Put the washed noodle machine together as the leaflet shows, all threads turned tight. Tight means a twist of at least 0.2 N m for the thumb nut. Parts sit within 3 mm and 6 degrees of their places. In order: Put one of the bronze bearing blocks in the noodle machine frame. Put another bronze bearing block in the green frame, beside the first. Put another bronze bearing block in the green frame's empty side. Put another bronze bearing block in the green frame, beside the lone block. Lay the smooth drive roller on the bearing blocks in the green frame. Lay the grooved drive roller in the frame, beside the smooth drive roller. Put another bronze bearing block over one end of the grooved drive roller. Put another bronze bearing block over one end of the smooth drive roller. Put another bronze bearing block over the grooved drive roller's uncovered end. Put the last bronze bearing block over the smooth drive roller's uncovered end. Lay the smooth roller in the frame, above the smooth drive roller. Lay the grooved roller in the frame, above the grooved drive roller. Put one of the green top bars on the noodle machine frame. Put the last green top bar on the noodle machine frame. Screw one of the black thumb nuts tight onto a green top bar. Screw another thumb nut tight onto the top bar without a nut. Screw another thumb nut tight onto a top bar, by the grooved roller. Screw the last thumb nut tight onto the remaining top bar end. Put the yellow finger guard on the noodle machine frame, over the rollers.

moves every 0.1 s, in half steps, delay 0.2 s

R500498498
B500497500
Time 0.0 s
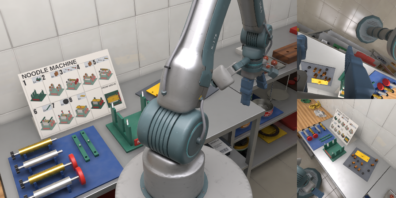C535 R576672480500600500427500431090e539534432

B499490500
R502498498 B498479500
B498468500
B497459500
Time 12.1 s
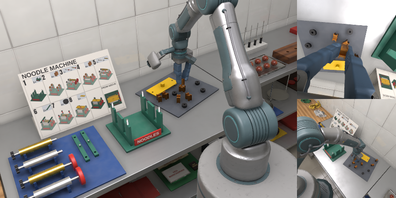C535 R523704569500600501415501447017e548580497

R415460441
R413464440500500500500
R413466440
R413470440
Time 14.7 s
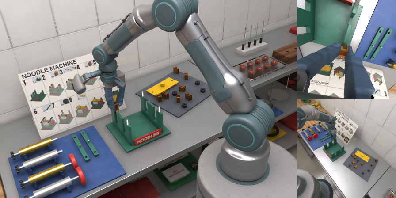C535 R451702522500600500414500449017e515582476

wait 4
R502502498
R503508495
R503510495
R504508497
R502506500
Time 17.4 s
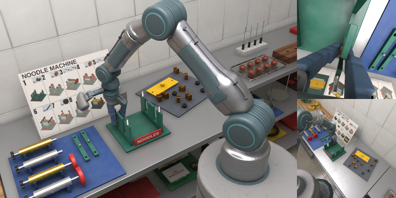C535 R452722522500600500414500449017e508591481

hold
hold
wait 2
R502474498
R500448498
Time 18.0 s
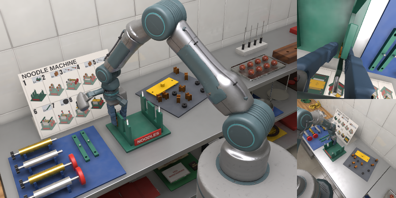C535 R452723522500600500414500449024e508591481

R504414501
R518396509500500500504
R551408531
R586438552
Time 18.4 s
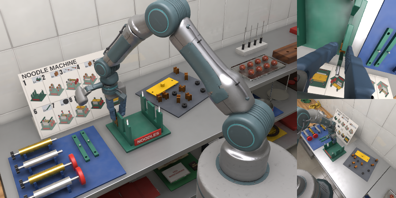C535 R451713522500600500414500449024e511586479

R605462567
R609476568
R612486570
R612494570
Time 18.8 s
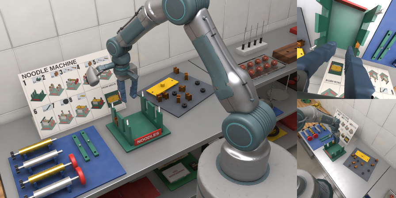C535 R467698532499600500414499449028e525578478

R614502569
R612508570
R609514568
R609520568
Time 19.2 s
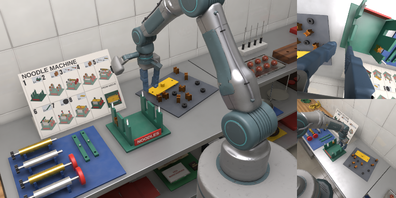C535 R490697547499600500414499449028e536576484

R607530568
R605540567
R598556560
R586566552
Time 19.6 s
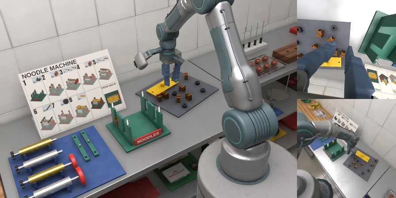C535 R514701562499600499414499449028e544578492

R563570539
R539568523
R518554511
R507538505
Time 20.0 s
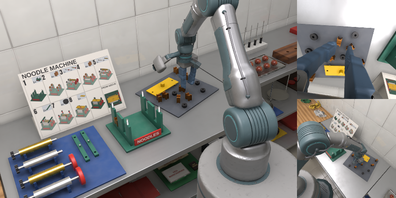C535 R532714574499600499414499449028e551586505

R502518500
hold
R499498496502498500500
hold
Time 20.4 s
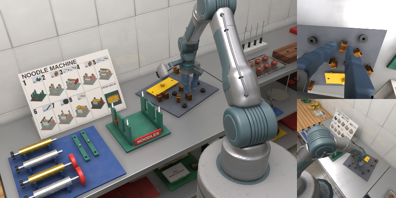C535 R535724576500600500414500449028e551591510

hold
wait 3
R499496496
R497496496
hold
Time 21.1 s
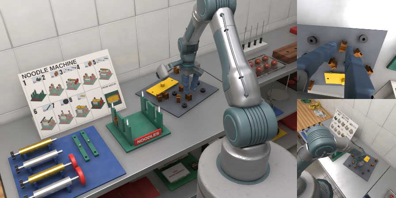C535 R534724575500600500415500448028e550591510

hold
hold
R502514498500502500500
R502528498
R500534498
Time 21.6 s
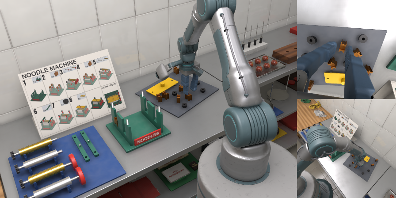C535 R534724575500600500415500448028e550591510

R500528498
R502516500
R504504499
hold
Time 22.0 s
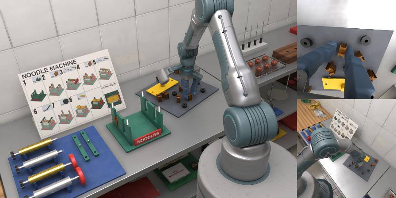C535 R534731576500600500414500449028e550594513

R502498498
hold
hold
R499498496500500500472
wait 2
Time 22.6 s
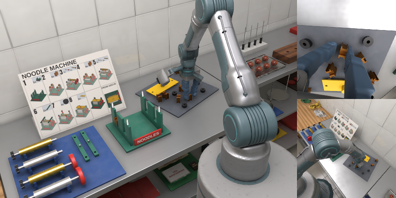C535 R535732576500600500414500449028e550595514

hold
hold
hold
R497474495
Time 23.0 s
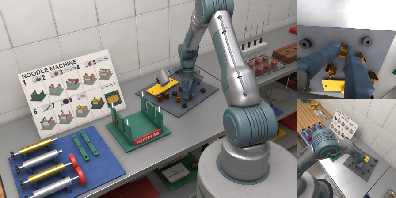C535 R535732576500600500414500449017e550595514

R492450489
R474432471
R454428452
R439432439
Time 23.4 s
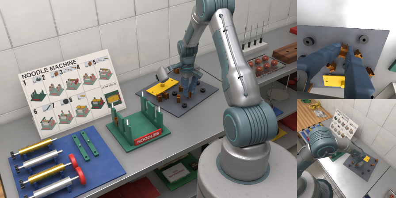C535 R533725574500600500414500449017e550592511

R434442434
R431452432
R429456430
R427460429
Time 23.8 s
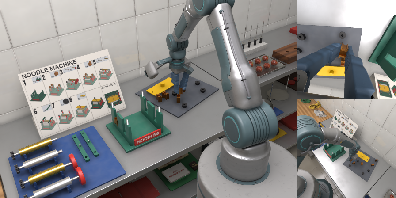C535 R520712562500600501414501449017e546582498

R424464427
R424468427
R426470425
R426472425
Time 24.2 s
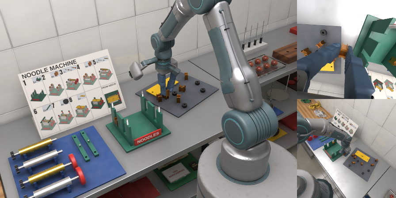C535 R504704547500600501414501449017e541575486

R424476425
R422480426
R424484425
R424486425
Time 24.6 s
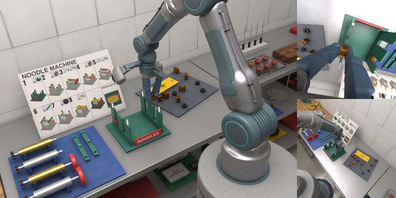C535 R488699531501600501414501449017e536572476

R422492428
R427500431
R434508436
R452512452
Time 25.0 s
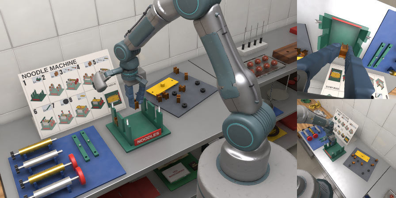C535 R471697515501600501414501449017e530572469

R472516471
R485520485
R492520491
R497512495
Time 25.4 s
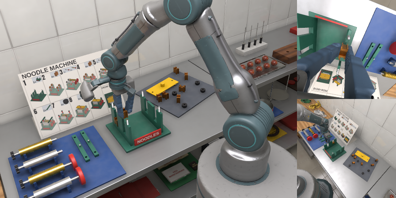C535 R462701506501600500414501449017e524573466

R502502498
hold
hold
hold
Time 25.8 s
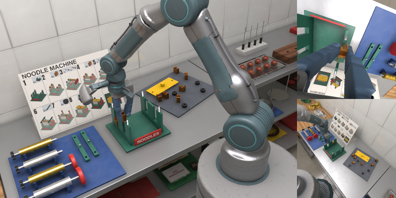C535 R461703505500600500414500449017e521575467

hold
R504498501
R505498503
hold
R502496500
hold
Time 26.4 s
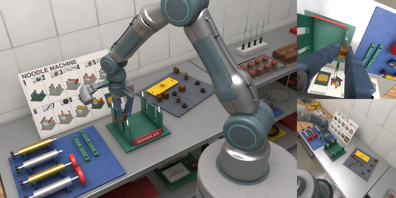C535 R461703505500600500414500449017e522575467

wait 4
R504500499
R505504497498500500500
R504508497
R502508500
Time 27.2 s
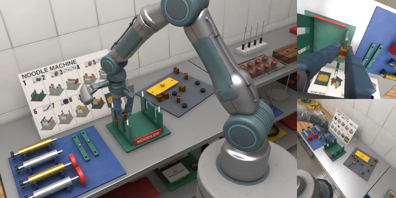C535 R461704505500600500414500449017e522575467

hold
hold
hold
R502522500
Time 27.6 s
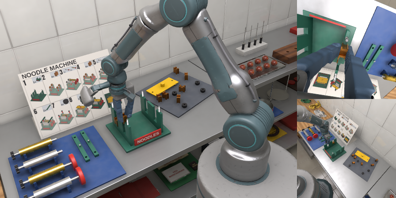C535 R461705505500600499414500449017e521576468

R502550500
R502566500
R502564500
R502548500
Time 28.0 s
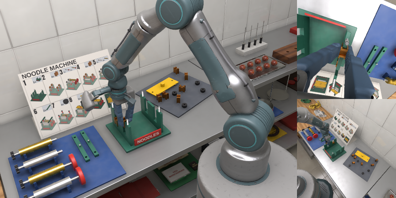C535 R461713505500600499414500449017e518578470

R502528500
R502510500
hold
hold
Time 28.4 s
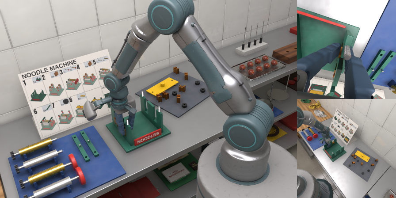C535 R461722505500600499414500449017e512583473

R502498500500500500510
R502498500500500500507
hold
hold
hold
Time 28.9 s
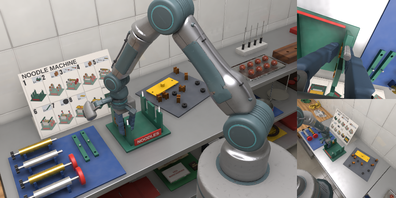C535 R461722505500600500414500449027e512583473

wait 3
R502478500
R500454498
R502432498
R504424499
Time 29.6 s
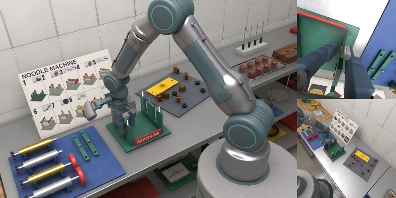C535 R461721505500600499414500449024e513582473

R504440501
R507464507500502500504
R523474526500506500500
R542476547500510500500
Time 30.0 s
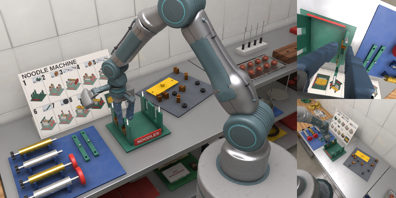C535 R461707505500600500414500449024e520576468

R565480569500516500500
R578486582500520500500
R583492592500524500500
R585498591500526498500
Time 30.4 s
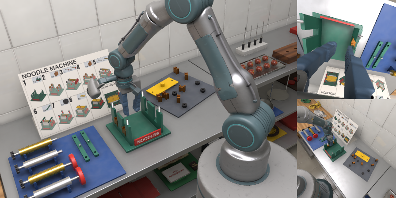C535 R469703515500600500410499455028e526574471

R585502591502526498500
R583506592502526498500
R583512592502528500500
R583516592502528500500
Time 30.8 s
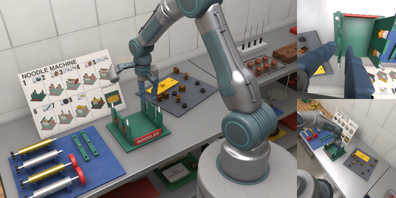C535 R487702534499600499404499473028e533574480

R581522592502526498500
R579528588504526497500
R576540583504524499500
R570548576502522500500
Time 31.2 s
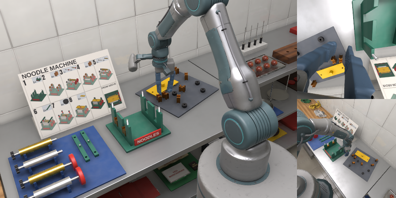C535 R503705552499600499400499491028e539579491

R552552559502518498500
R534552538502512498500
R518544519
R507532507504502499500
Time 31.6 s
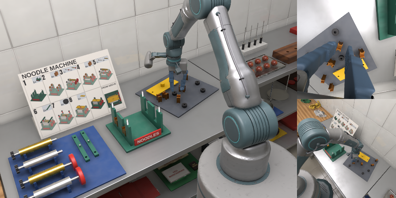C535 R519716571499600499400500509028e544587504

R502516502
hold
R500498498
hold
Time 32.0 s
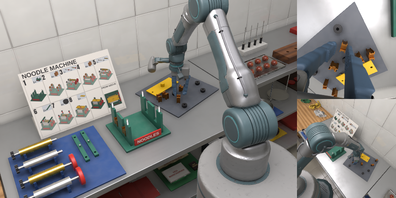C535 R522723574500600500401500512028e544592509

hold
hold
hold
R499496494
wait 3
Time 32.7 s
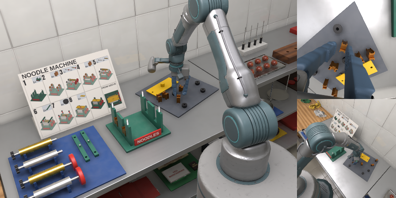C535 R522723574500600500401500512028e544592509

R500514498
R498530498
R498536498
R500530500
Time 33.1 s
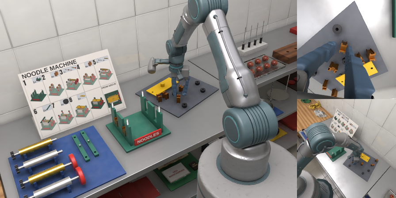C535 R521725574500600500401500512028e544592509

R502518498
R504506497
hold
hold
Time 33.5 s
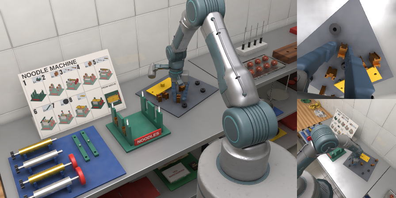C535 R521732574500600500401500512028e542596512

hold
R500496498500502500472
hold
hold
hold
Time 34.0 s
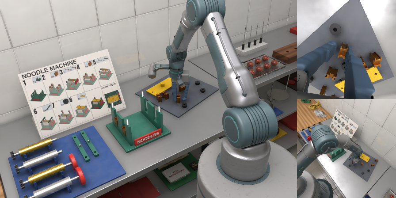C535 R522732574500600500401500513028e543596512

hold
hold
hold
hold
R496478493500496500500
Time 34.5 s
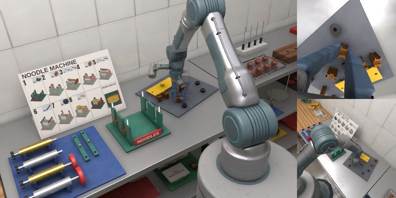C535 R522732574500600500401500513017e543596512

R489456486500492500500
R470436471500482500500
R455428456500474500500
R443428448500470500500
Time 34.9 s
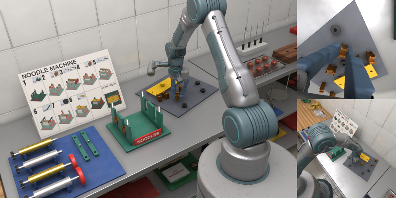C535 R520726572500600500400500509017e543593510

R440432445498466500500
R436438443498464500500
R435442441498464500500
R433446440498466500500
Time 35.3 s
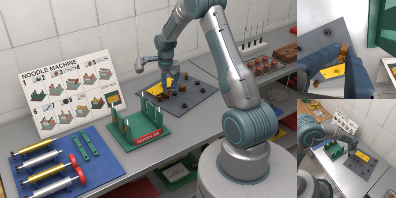C535 R508711562500600501401500484017e540584498

R431450440498466500500
R433462440498470500500
R438476445498474500500
R455492460498482502500
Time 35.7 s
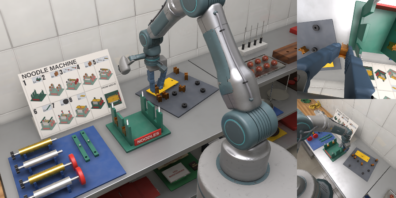C535 R495702551500600500407500462017e536578487

R473506475500490502500
R487518486
R494522491500498500500
R497514496
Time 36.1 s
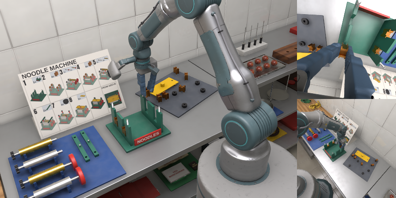C535 R484700542500600500414500449017e532576483

hold
R502496498
hold
hold
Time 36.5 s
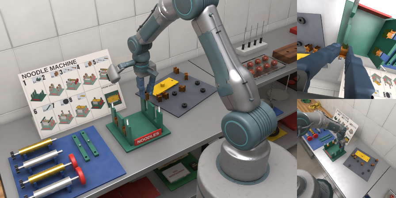C535 R483703541500600500414500449017e530578484

hold
R502498500
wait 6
R504500497
R503504495498500500500
R503508495
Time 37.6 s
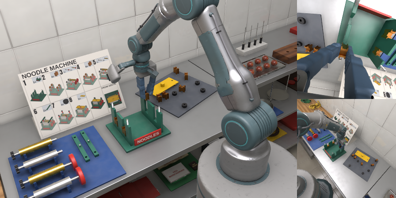C535 R484703541500600500414500449017e531578484

R502508498
hold
hold
hold
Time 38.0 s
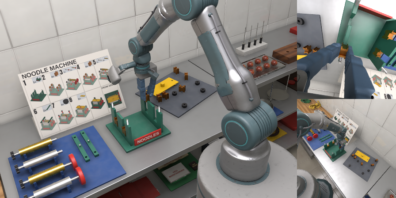C535 R484705541500600499414499449017e530578484

hold
R502522500
R502550500
R502566500
R500564498
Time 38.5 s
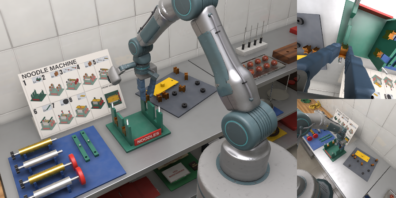C535 R484706541500600499414499449017e529579485

R502548498
R502528498
R502510498
hold
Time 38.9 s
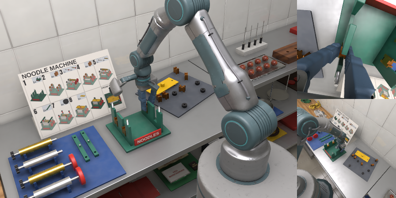C535 R484721541500600499414499449017e525585491

hold
R502498498500500500510
R502498500500500500507
hold
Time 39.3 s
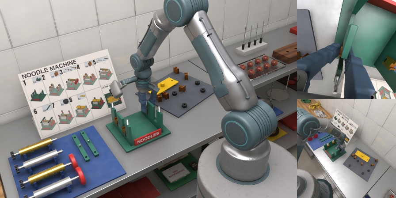C535 R484722541500600499414499449017e524586492

hold
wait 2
R499474496
R497448496
R500414498502498500500
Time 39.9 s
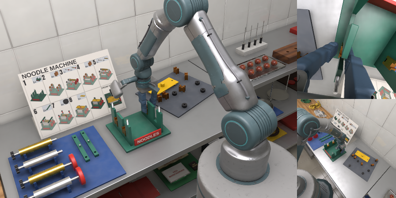C535 R484722541500600499414499449024e524586492

R507394503500494500504
R528396527500486500500
R552420555500476500500
R571462580500468500500
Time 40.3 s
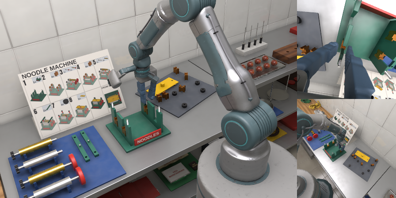C535 R484706541500600500415500447024e530579485

R579500590500466500500
R584528593500464498500
R583540592500464498500
R581550588502464500500
